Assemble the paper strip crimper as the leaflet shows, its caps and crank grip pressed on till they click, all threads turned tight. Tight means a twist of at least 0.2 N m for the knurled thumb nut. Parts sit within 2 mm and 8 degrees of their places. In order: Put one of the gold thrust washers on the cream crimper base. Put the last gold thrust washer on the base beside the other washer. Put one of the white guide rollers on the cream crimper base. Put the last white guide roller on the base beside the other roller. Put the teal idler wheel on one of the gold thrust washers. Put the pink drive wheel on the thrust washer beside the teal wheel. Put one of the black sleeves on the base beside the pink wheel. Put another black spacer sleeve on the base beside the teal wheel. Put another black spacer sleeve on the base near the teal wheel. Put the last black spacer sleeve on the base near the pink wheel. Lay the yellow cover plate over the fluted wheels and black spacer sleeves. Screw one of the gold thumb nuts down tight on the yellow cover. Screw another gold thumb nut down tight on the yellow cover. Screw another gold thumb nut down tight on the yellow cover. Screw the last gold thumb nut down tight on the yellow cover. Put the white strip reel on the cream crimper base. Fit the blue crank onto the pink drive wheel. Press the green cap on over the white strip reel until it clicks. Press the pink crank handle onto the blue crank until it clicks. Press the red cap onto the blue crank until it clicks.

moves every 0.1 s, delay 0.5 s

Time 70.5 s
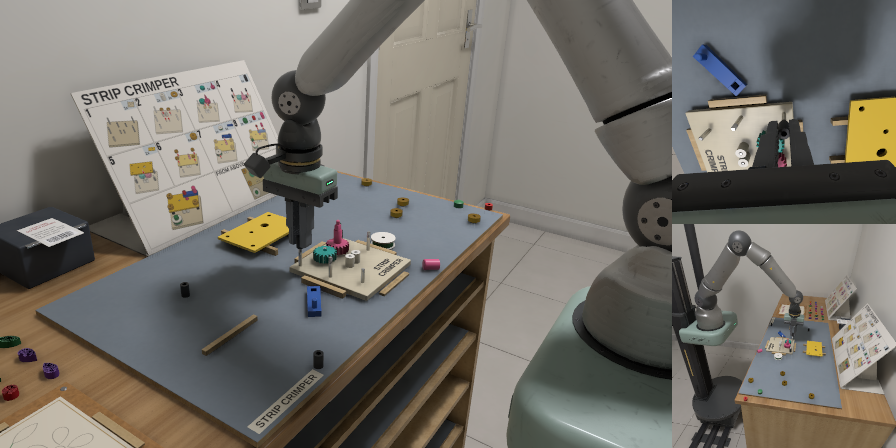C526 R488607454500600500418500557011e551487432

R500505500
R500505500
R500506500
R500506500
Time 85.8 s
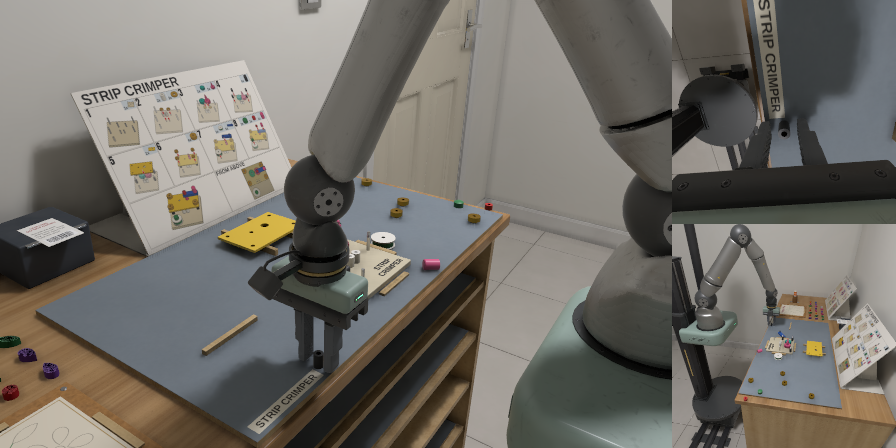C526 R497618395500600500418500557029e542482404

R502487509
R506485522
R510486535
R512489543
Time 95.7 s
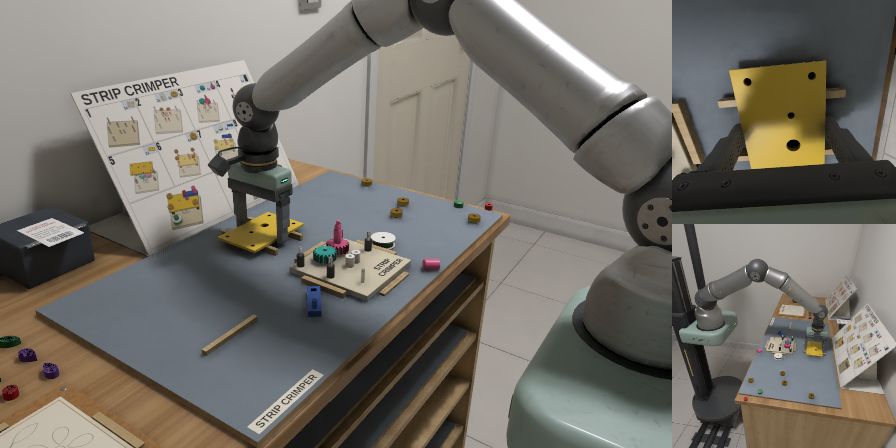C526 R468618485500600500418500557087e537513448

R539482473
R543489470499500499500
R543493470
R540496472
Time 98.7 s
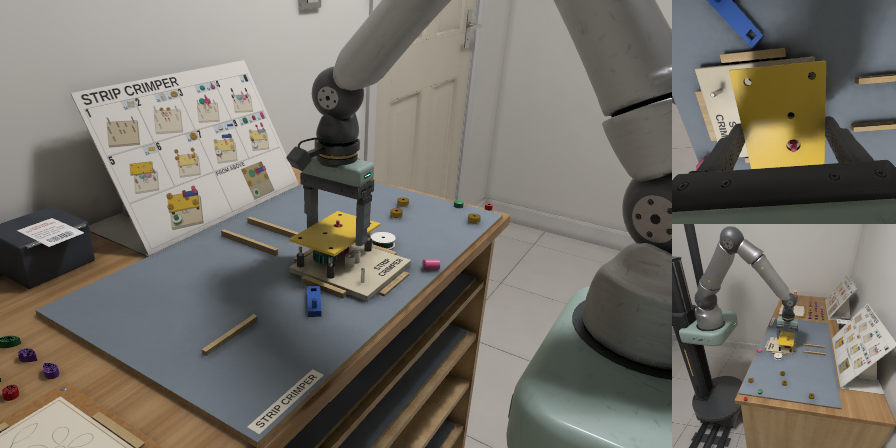C526 R502606462500600500418500557087e559484433

R500505500
R500506500
R500505500
R500504500
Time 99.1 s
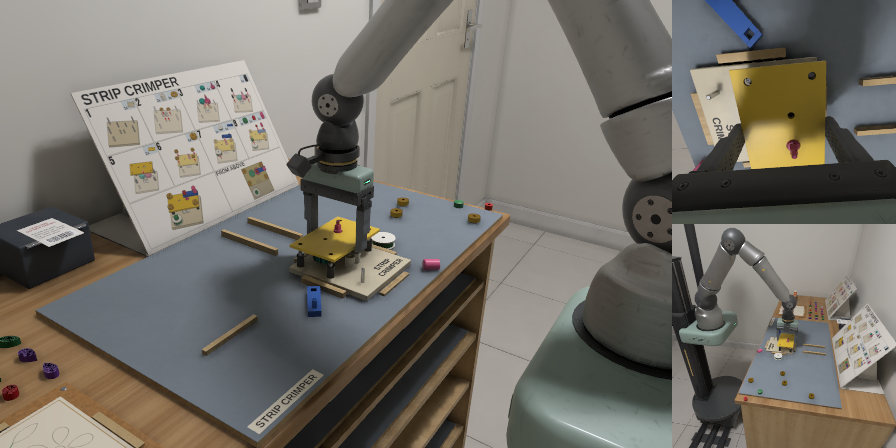C526 R502609461500600500418501557087e558485434

hold
R499500499
hold
hold
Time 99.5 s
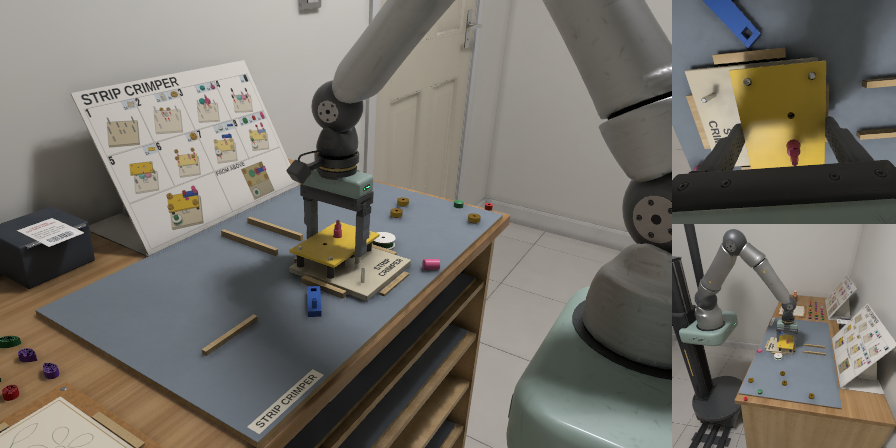C526 R502612461500600500418500557087e557486435

R500500500500500501510
R500500500500500501509
hold
R500494500
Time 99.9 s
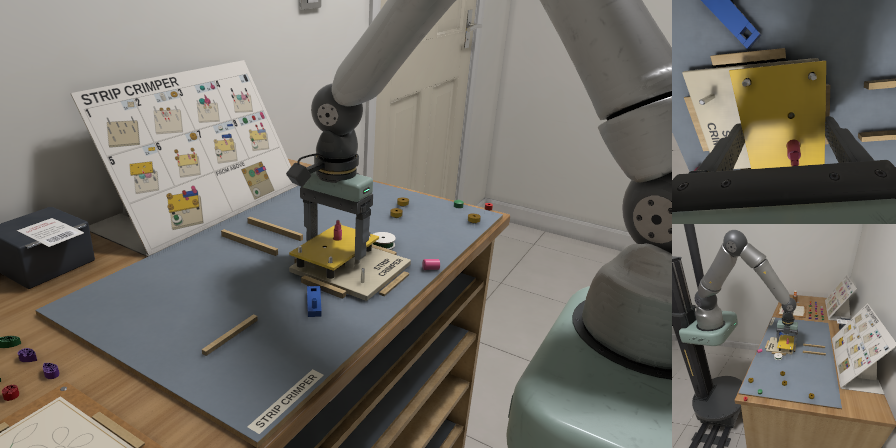C526 R502612461500600500418500557087e556487436

R500486500
R501477502
R504471506500499499500
R511477517500497500500
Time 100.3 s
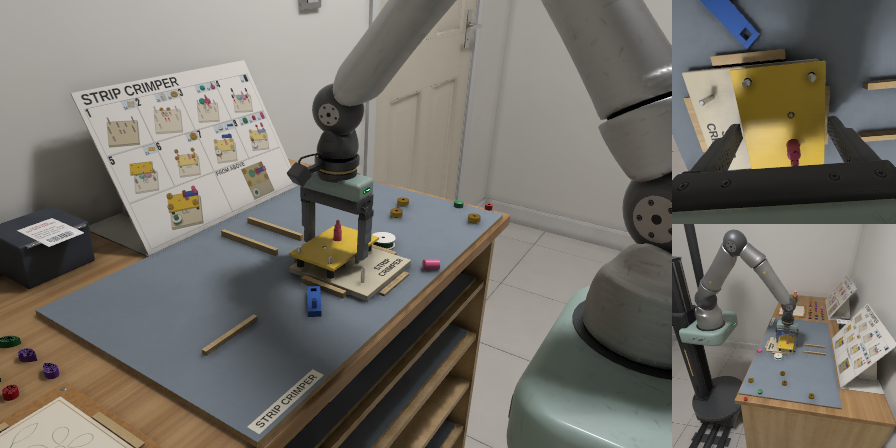C526 R502612461499600500418500557096e557486436

R520489532500495500460
R526500541500494500460
R527507543500494500460
R527511543500493500500
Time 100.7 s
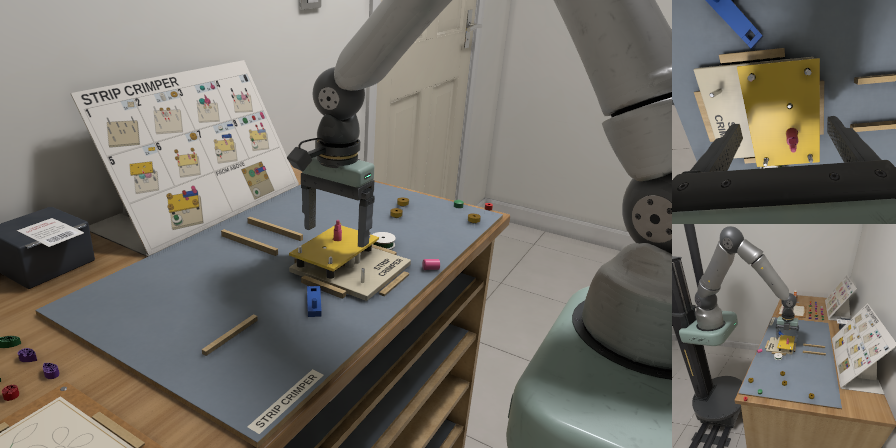C526 R502605462500600500418500557096e559484433

R527513544500493500500
R528513543500494500500
R528512543500494500466
R526513541501494500500
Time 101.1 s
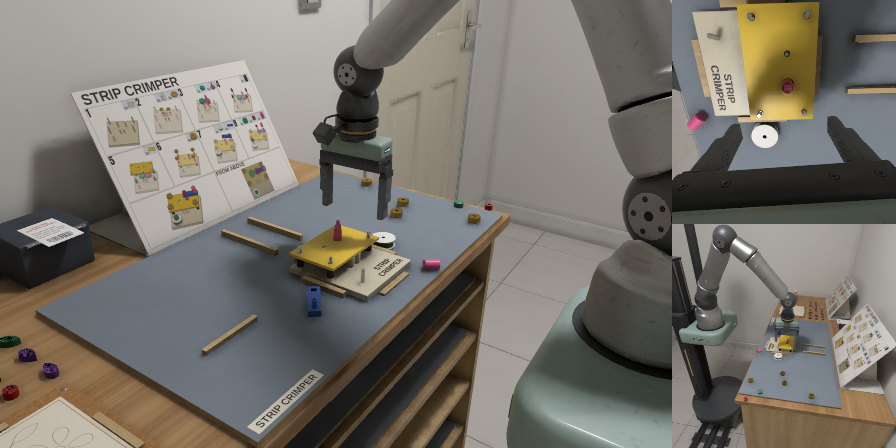C526 R511601476500600500414500551096e566482436

R523514537501495500500
R517513526500496500500
R509512514500497500500
R503508506
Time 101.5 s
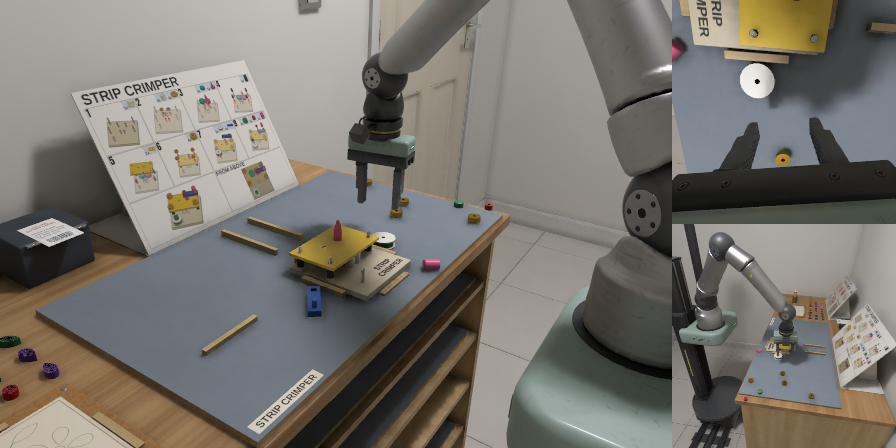C526 R523607496500600499409500542056e572488447

hold
hold
hold
R500505500
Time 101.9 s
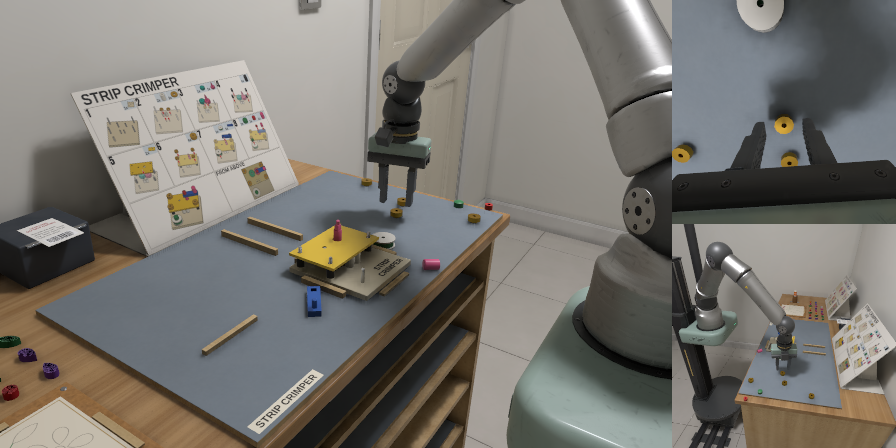C526 R532612510500600499406500535041e577496456

R500510500
R500512499
R500510499
R500505500
R500501500500500500460
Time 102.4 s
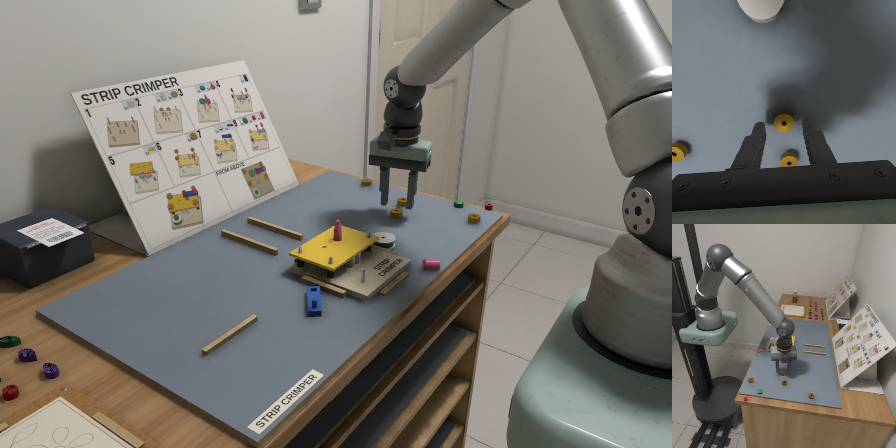C526 R532614510500600500406500534041e577497458

hold
R500500500
hold
R499499500
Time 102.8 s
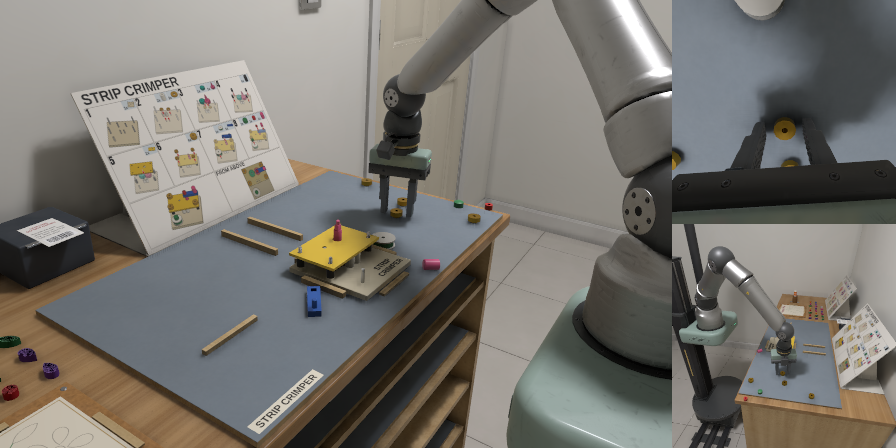C526 R532618510500600500406500534041e576499459

R497492498500496500500
R494485493500491500500
R486482483500483500500
R476483473500476500500
R471484467500472500500
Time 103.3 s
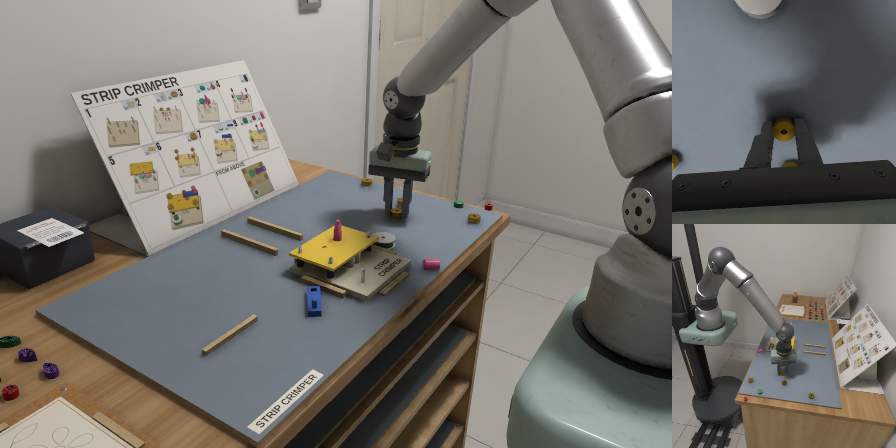C526 R532619510500600500406500534023e576500459

R469485464500470500500
R468486464500470500500
R468487464500470500500
R471489467500472500500
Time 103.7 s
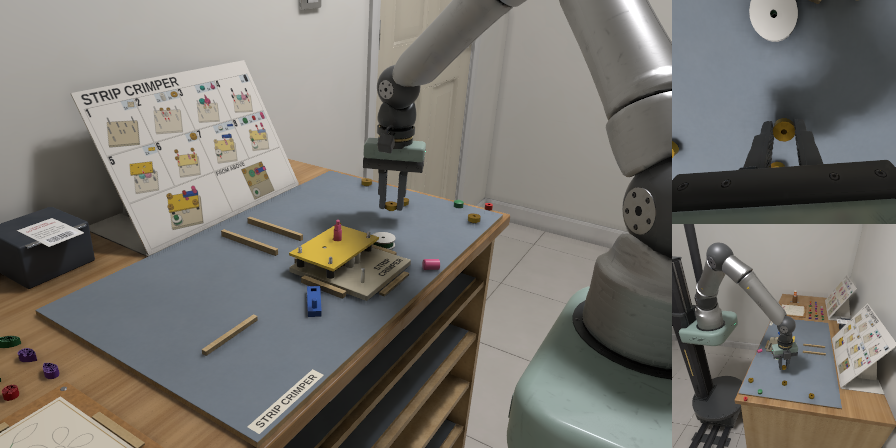C526 R529613506500600500402500520023e577496457

R474493470499476500500
R482499479499483500500
R490504489500490500500
R496504496500495500500
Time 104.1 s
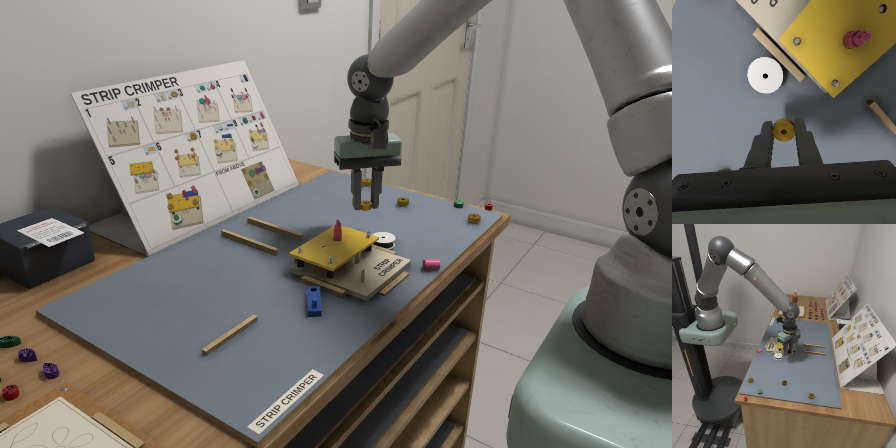C526 R514606489500600500405500470023e574492451

hold
R500500500
hold
hold
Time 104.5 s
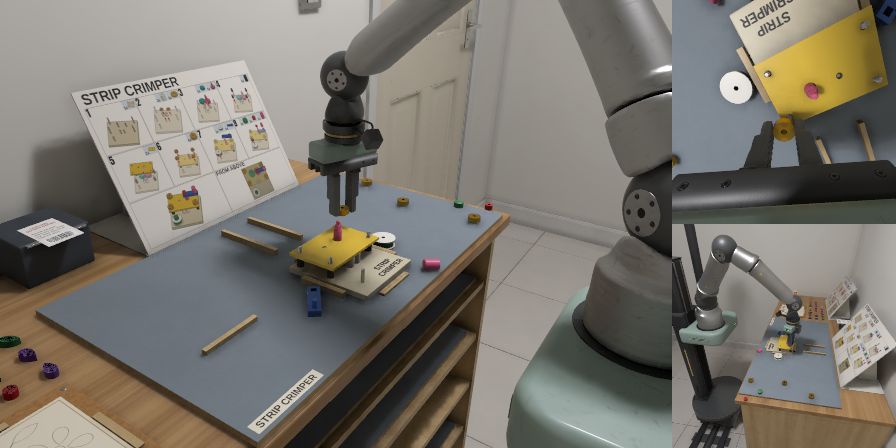C526 R505603479500600500418500443023e570490449

R500501500
R500502500
R500503500
R500503500
R500504500
R500504500
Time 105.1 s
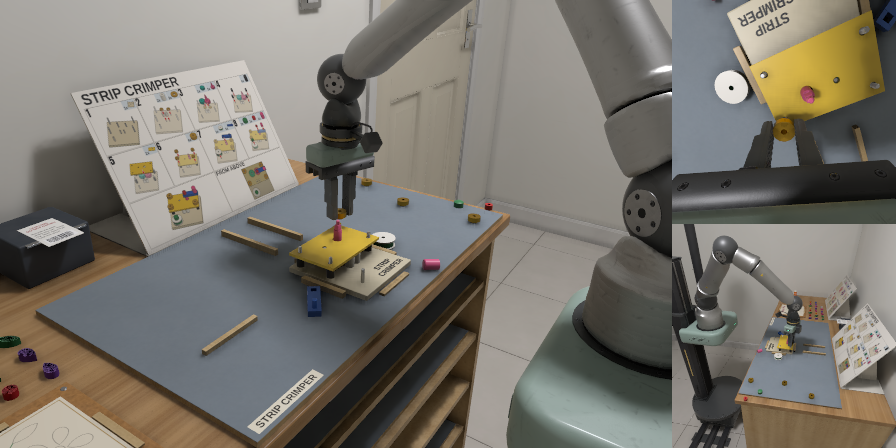C526 R504605477500600500420500439023e570491449

R500504500
R500505500
R500505500
R500504500
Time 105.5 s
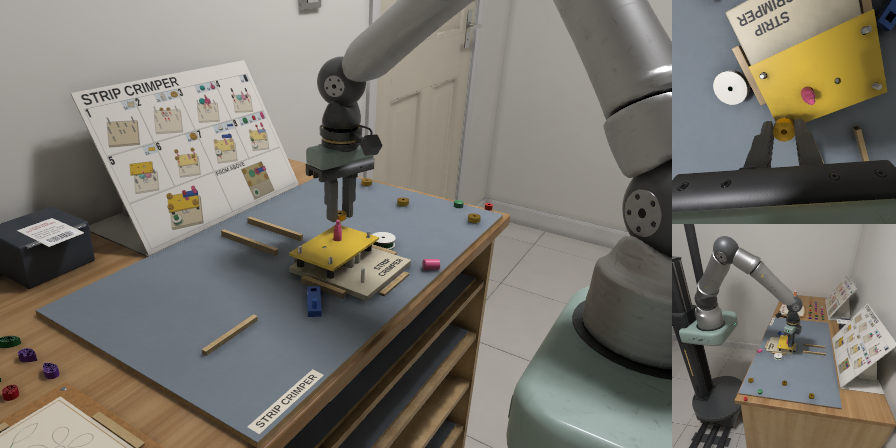C526 R504606477500600500420500440023e569492449

R500502500
hold
R500501500
hold
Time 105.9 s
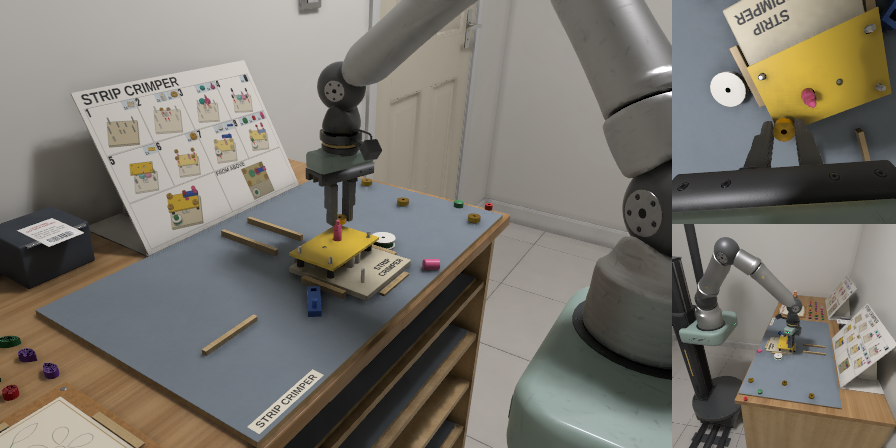C526 R504608477500600500420500440023e569493450

R500501500500504500500
R500501500500525500500
R500501500500547500500
R500501500500557500500
R500501500500558500500
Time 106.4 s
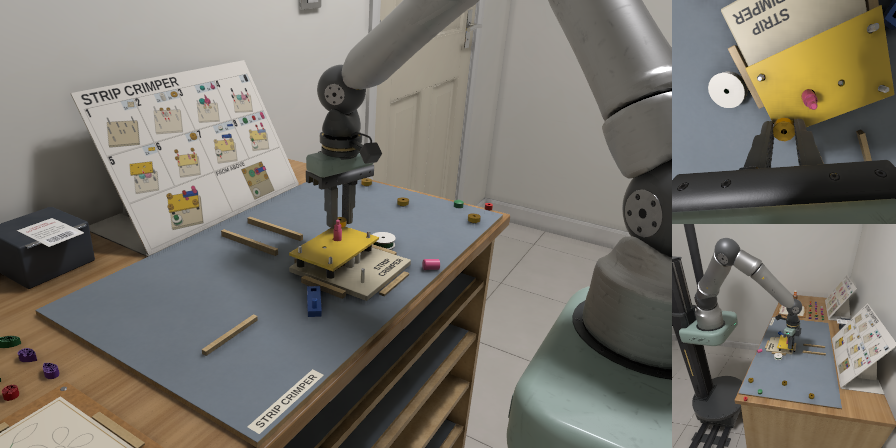C526 R504609477500600500420500440023e568493450

R500501500500558500500
R500501500500559500500
R500502500500559499500
R500502500500558499500
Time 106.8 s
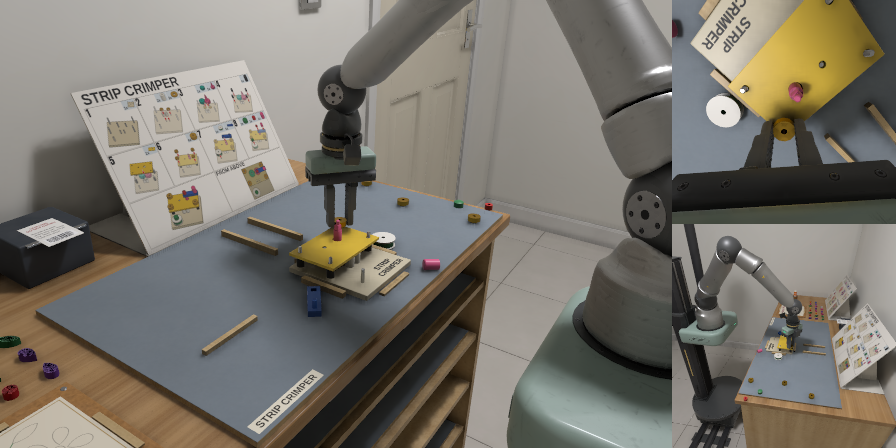C526 R504609477500600500401500483023e566491448

R500502500500558500500
R500502500500558500500
R500502500500558499500
R500502500500559499500
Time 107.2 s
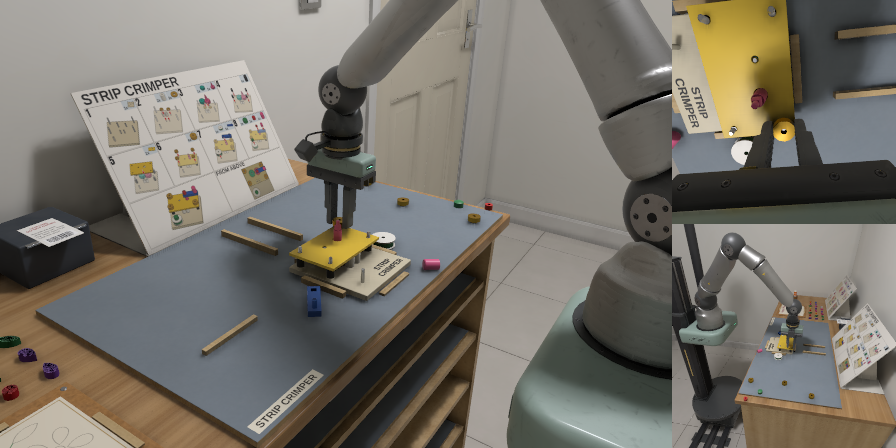C526 R504609477500600500425500567023e560489441

R500502500500559500500
R500502500500559500500
R500502500500558500500
R500502500500558500500
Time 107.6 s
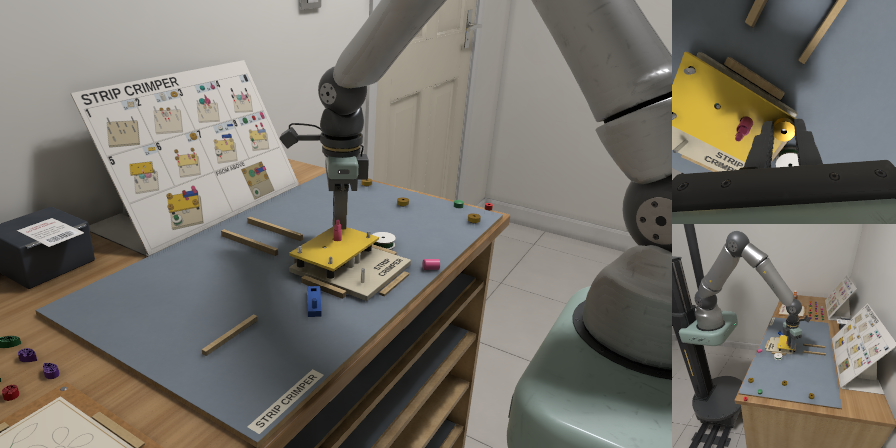C526 R504609477500600500505500600023e554488435

R500502500500558500500
R500502500500559500500
R500502500500559500500
R500502500500558500500
